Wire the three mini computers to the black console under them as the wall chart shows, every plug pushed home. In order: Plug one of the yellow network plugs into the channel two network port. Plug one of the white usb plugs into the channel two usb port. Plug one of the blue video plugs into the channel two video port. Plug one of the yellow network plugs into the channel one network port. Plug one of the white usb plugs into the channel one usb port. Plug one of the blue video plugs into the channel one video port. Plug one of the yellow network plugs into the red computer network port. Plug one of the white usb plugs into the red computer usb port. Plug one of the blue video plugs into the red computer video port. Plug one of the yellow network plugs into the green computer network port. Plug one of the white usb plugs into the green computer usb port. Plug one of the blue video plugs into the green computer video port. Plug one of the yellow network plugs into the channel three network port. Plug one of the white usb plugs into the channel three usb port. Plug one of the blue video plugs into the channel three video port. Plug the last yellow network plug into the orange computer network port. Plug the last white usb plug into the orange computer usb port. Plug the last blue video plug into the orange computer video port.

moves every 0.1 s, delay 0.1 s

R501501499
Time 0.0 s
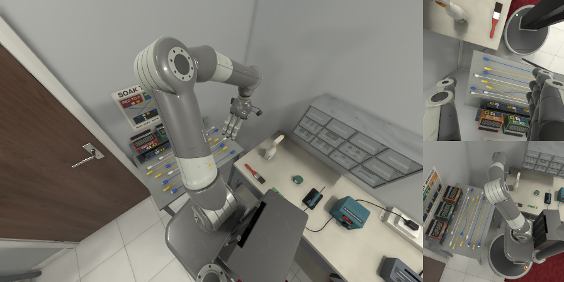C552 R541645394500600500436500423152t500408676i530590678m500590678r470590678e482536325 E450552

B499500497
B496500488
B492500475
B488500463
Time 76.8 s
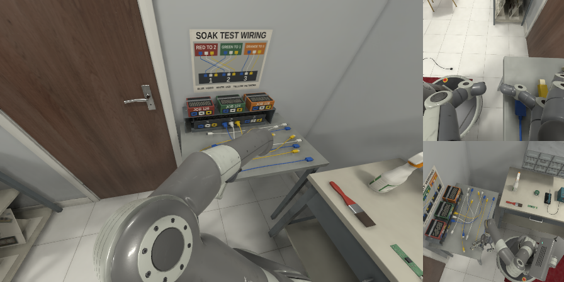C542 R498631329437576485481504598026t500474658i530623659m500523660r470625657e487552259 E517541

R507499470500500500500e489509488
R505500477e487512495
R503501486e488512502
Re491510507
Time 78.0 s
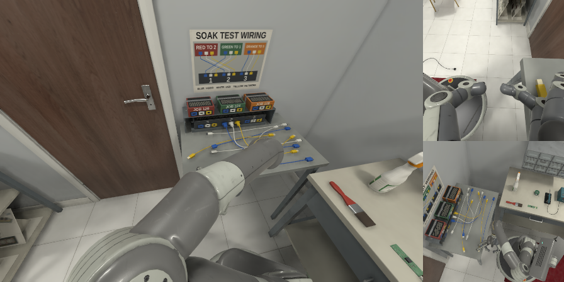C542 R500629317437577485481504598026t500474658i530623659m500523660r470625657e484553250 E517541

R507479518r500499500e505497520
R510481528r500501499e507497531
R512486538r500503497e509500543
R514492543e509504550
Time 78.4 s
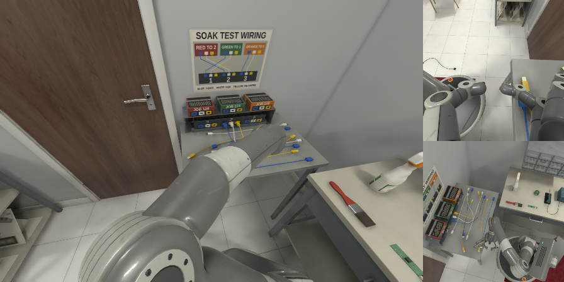C542 R503621325438577485481504598026t500474658i530623659m500523660r470621660e490549256 E517541

R515498545e507510554
R515504544e504516553
R513511538e500522549
R510515529e496525542
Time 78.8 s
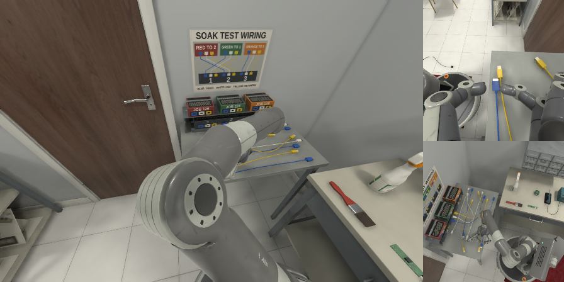C542 R509620345438576483480505598026t500474658i530623659m500523660r470622659e497548275 E517541

R507518519
R504519510
R502517503
R502513499
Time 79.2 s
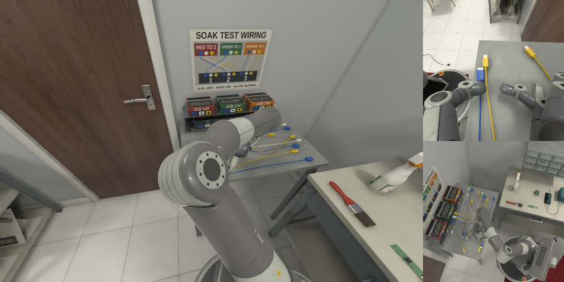C542 R512627355437576484480504598026t500474658i530623659m500523660r470622659e499553287 E517541

R501507498
R501504498r500502498
R501502496r500502498
R502501493r500503498
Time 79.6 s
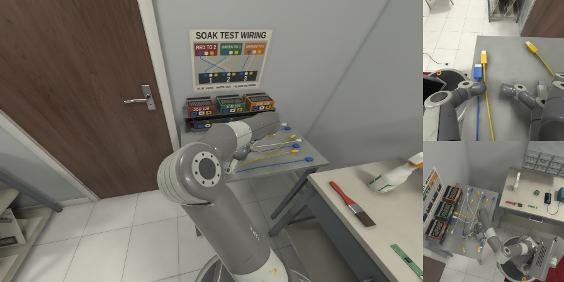C542 R512631355437576485481503598026t500474658i530623659m500523660r470623659e497555288 E517541

R503500486r500503497
R505499479r500503497e490506496
R507499472r500501498e489504492
R507500469r500499500
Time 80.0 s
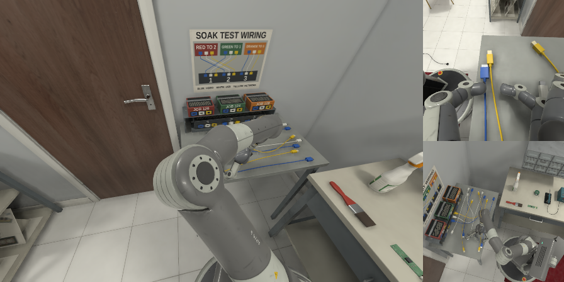C542 R513631350437577485481503598026t500474658i530623659m500523660r470626656e496554284 E517541

R507500467r500499501
R507500467r500499501
R507499468r500499502
R507499472e491504491
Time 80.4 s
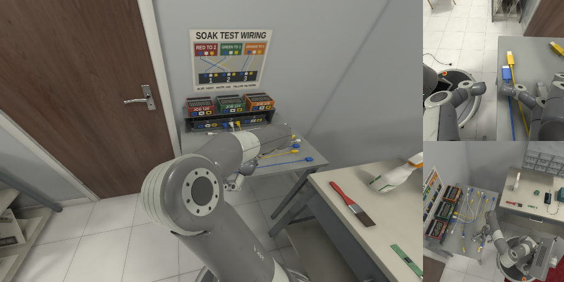C542 R516631336437576486481503598026t500474658i530623659m500523660r470626655e496549275 E517541

R505500480r500498502
R503500488
R502500494r500499501
hold
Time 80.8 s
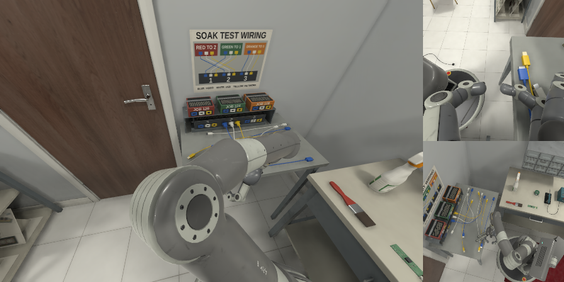C542 R518631327437577486481503598026t500474658i530623659m500523660r470625657e495547269 E517541

Rr500499501
Rr500499500
Rr500500499
Rr500499500e500501502
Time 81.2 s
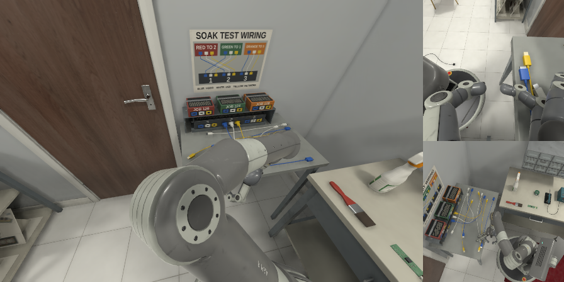C542 R518631327437577485481504598026t500474658i530623659m500523660r470625657e496547269 E517541

Re507494498
Rr500498502e508493498
Rr500499501e508494498
Rr500498502e509494498
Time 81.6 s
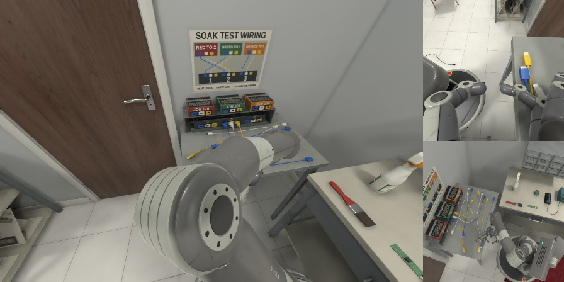C542 R518631327437576485481504598026t500474658i530623659m500523660r470624656e501542267 E517541

Re510494498
Re511494498
R501499498e512494498
Rr500498502e513494499
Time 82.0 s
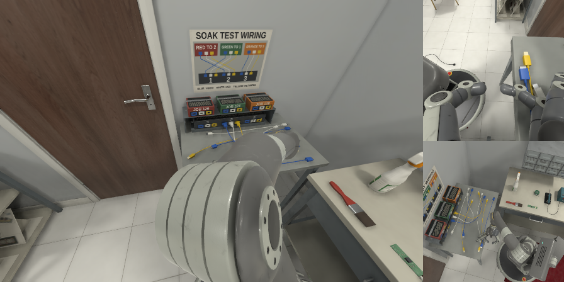C542 R518631327437576485481504598026t500474658i530623659m500523660r470624657e510536262 E517541

Re513494500
R501499497e514494500
R501498497r500500501e514495500
R501497496e512496501
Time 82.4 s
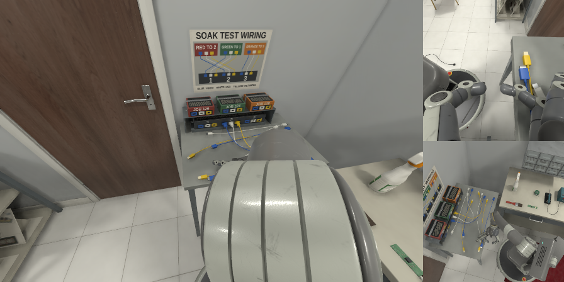C542 R518631327437576485481504598026t500474658i530623659m500523660r470623658e524530257 E517541

Rr500501499e512496501
Re514497502
R501498496e514497502
R500498495500500500500e514497502
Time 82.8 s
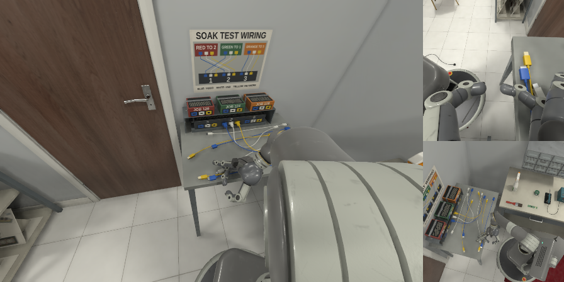C542 R518631327437576484481504598026t500474658i530623659m500523660r470624657e531528255 E517541

R500497494e514498502
R501497493e516498502
Re518498501
R501497492
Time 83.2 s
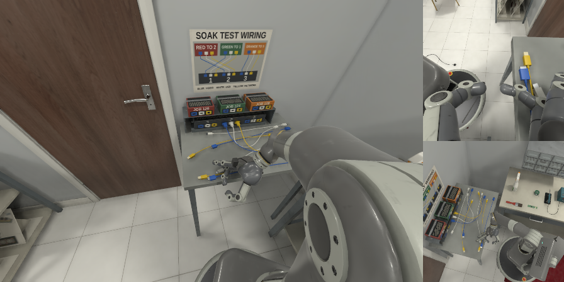C542 R518631327437576484480504598026t500474658i530623659m500523660r470625657e539526253 E517541

R501495493
R500492494
R500487496
R495483498
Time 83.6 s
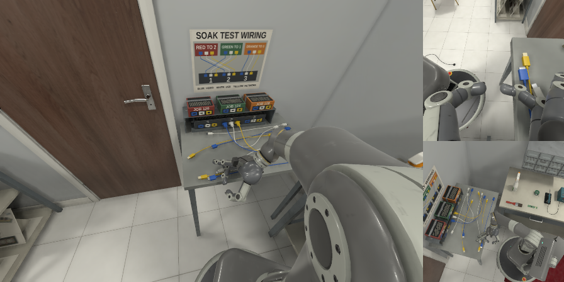C542 R518629327437576485481504598026t500474658i530623659m500523660r470625657e537526252 E517541

R490481501e496501504
R484481504e496501506
R477484508e504500509
R474488510e500501514
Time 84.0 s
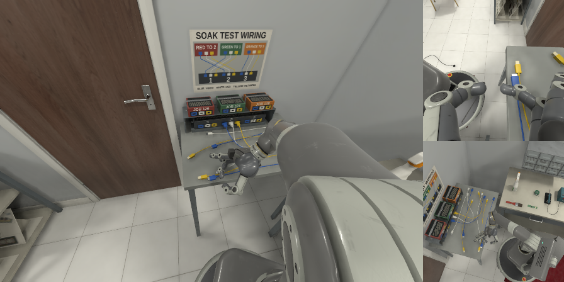C542 R513621330438577485481504598026t500474658i530623659m500523660r470625657e532527251 E517541

R474490511
R473493511e489505519
R472496513502500501500e480508522
R471500515e462513525
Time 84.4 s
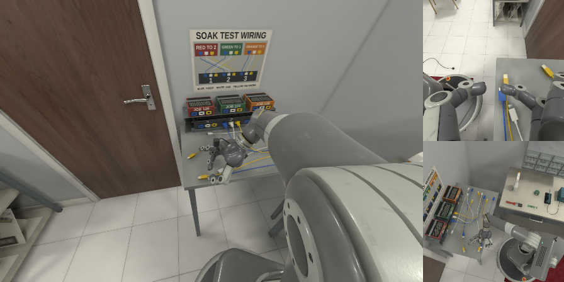C542 R499618339438576483480505598026t500474658i530623659m500523660r470625657e535527256 E517541

R471504517
R472508517501501500500
R476512514
R480516510
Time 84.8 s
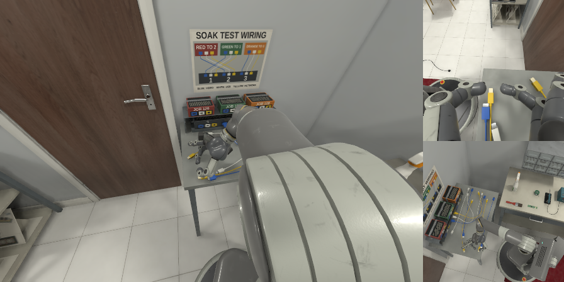C542 R488619346438577484480504598026t500474658i530623659m500523660r470625657e524530261 E517541

R486518507
R493519504e466520522
R498516501
R500512499
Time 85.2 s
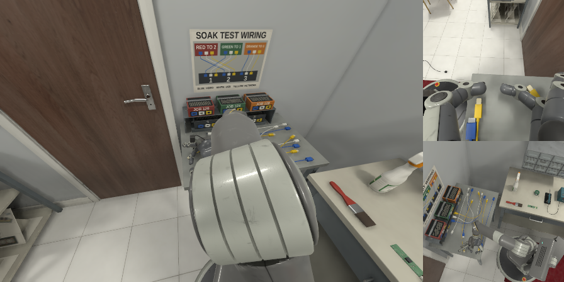C542 R481627350438577484480504598026t500474658i530623659m500523660r470625657e515535267 E517541

R501507498
R502503498
R502500496r500499501
R502499493
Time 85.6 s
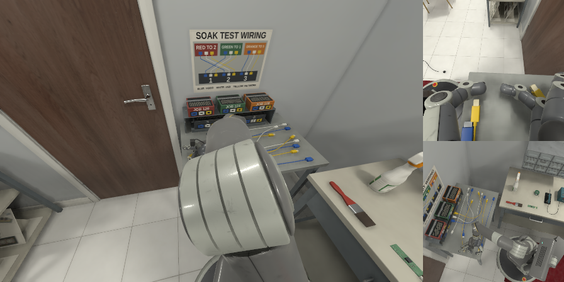C542 R481631351437576484480504598026t500474658i530623659m500523660r470625656e513536268 E517541

R503499485
R505499478
R506498471r500499501e497499490
R507498468e499498486
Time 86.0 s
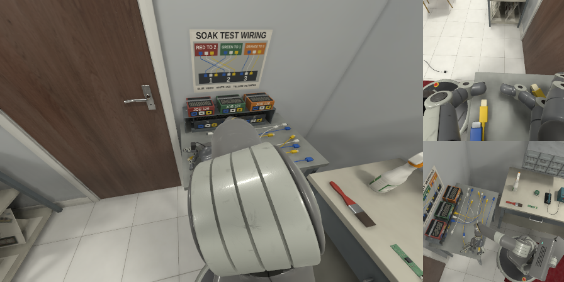C542 R482631345437576485481504598026t500474658i530623659m500523660r470625656e517533263 E517541

R507497466e509495485
R507494466e512494485
R505494473500499500500e505497494
R502495480499498500500e516497504
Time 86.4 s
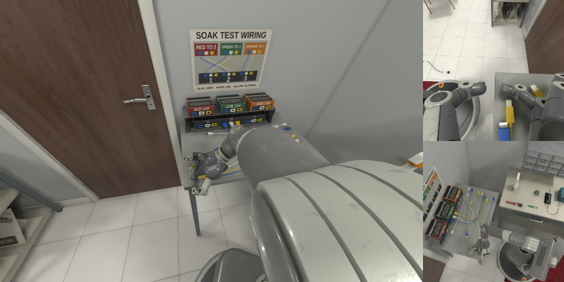C542 R485631332437576485481504598026t500474658i530623659m500523660r470625656e530528252 E517541

R515495490500502499500e552494511
R504495478500499499500e542497506
R501494473r500497503
R501497478
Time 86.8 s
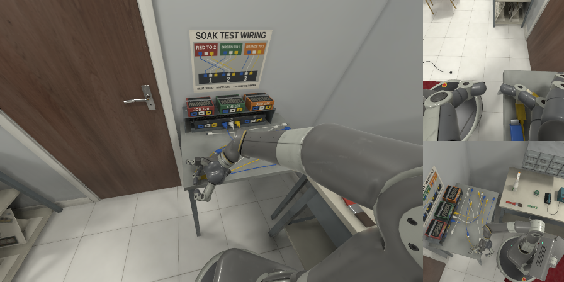C542 R486631327437576483480505598026t500474658i530623659m500523660r470625656e559525254 E517541

R506498483r500500501e487498501
R505498485499500500500
hold
Rr500498501
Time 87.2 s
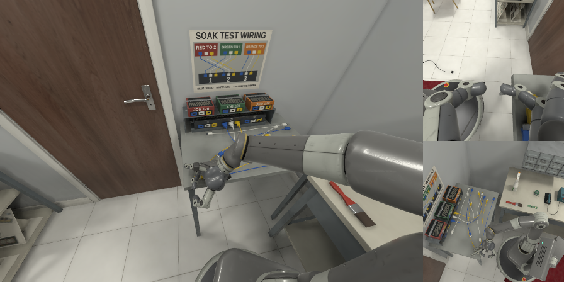C542 R486631322437576484480504598026t500474658i530623659m500523660r470624658e573527253 E517541

Rr500498501
Rr500498502
hold
hold
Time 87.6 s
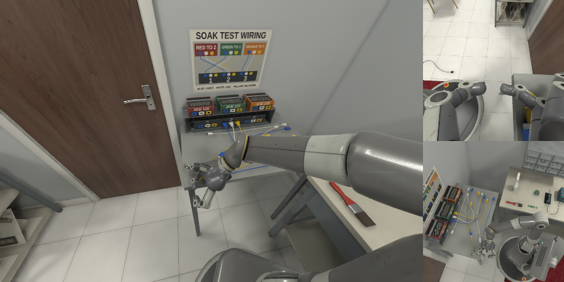C542 R486631322437576484480504598026t500474658i530623659m500523660r470619662e573527253 E517541

Rr500506494
Rr500505496
R502497493
R502493494e463494503
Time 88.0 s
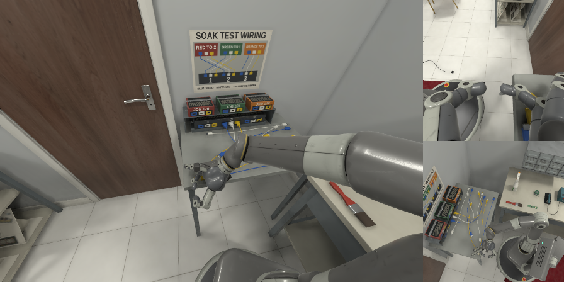C542 R486631322437576484480504598026t500474658i530623659m500523660r470623659e573527253 E517541

R503488497r500501499e463494501
R504483500e461494501
R508479507500500500500e453493502
R512478514e442492505
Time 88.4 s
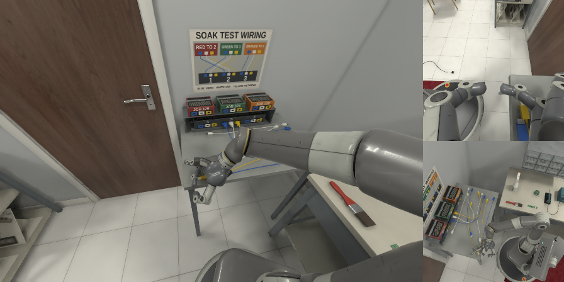C542 R487624324437576485480504598026t500474658i530623659m500523660r470625657e573527250 E517541

R515481522e427493514
R517485529
R519490534
R521495536
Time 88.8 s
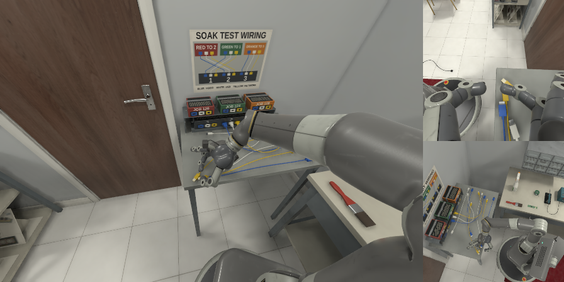C542 R495616339437576484480504598026t500474658i530623659m500523660r470625657e552525254 E517541

R521499537
R521502538
R521505537500501500500
R521508535e463527555
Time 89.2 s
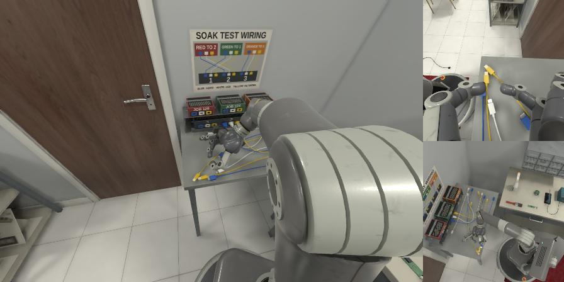C542 R504616356437576484480504598026t500474658i530623659m500523660r470625657e532531271 E517541

R519511530e471527551
R515514524
R511514516
R507512509
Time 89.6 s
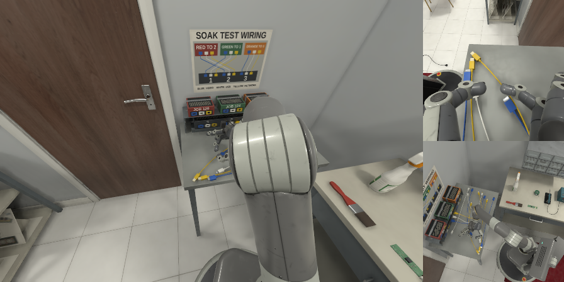C542 R510621366437576484480504598026t500474658i530623659m500523660r470625657e527536283 E517541

R503508503
R502504501
hold
hold
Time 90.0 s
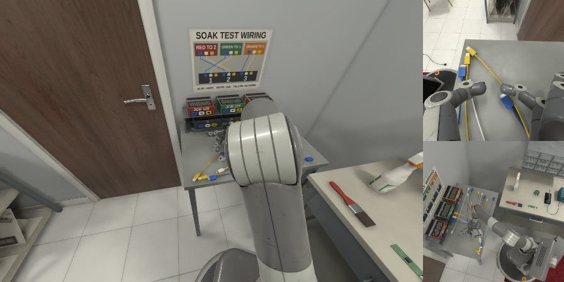C542 R512624369437576484481504598026t500474658i530623659m500523660r470625657e526539287 E517541

hold
R501504498
R501509498501500500500
R500513499
R500514499
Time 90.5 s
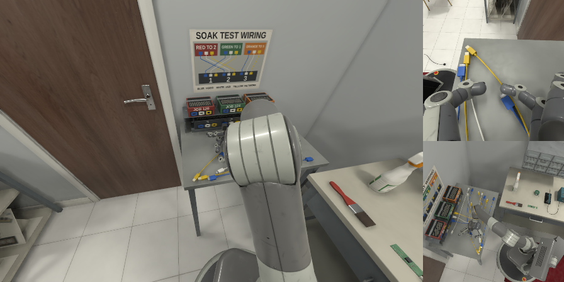C542 R512626369437576485481503598026t500474658i530623659m500523660r470625657e526539287 E517541

R501511498
R502506498
R502502496
R502500493
